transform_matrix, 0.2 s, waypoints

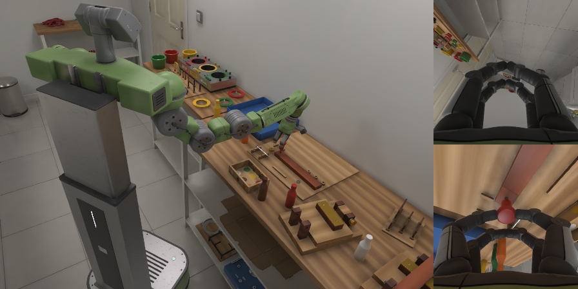R 567 -499 87, 2 19 -98, -100 4 -2, 22, tips 18 -17 130, 18 20 130, -18 5 129, -18 -5 129. L 357 549 263, 61 35 -71, -74 57 -35, 0, tips 18 8 146, 18 -5 146, -18 -6 145, -18 7 145. Base. Camera -672 -759 961, 72 35 -59, 46 -89 4
right matrix: -0.035 -0.999 0.025 0.567 -0.981 0.039 0.192 -0.499 -0.193 -0.018 -0.981 0.087; gripper: 0.022; thumb: 0.018 -0.017 0.130; index: 0.018 0.020 0.130; middle: -0.018 0.005 0.129; ring: -0.018 -0.005 0.129
left matrix: -0.283 -0.739 0.611 0.357 -0.738 0.575 0.353 0.549 -0.612 -0.351 -0.708 0.263; gripper: 0.000; thumb: 0.018 0.008 0.146; index: 0.018 -0.005 0.146; middle: -0.018 -0.006 0.145; ring: -0.018 0.007 0.145
base: 0.000 0.000 0.000

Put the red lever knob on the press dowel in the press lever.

right matrix: -0.035 -0.999 0.022 0.567 -0.980 0.039 0.195 -0.498 -0.196 -0.015 -0.981 0.079; gripper: 0.006; thumb: 0.019 0.008 0.110; index: 0.018 -0.019 0.097; middle: -0.018 -0.027 0.094; ring: -0.018 0.028 0.095
left matrix: -0.283 -0.739 0.611 0.357 -0.738 0.575 0.354 0.549 -0.613 -0.351 -0.708 0.263; thumb: 0.018 0.006 0.145; index: 0.018 -0.002 0.144; middle: -0.018 -0.003 0.145; ring: -0.018 0.003 0.144
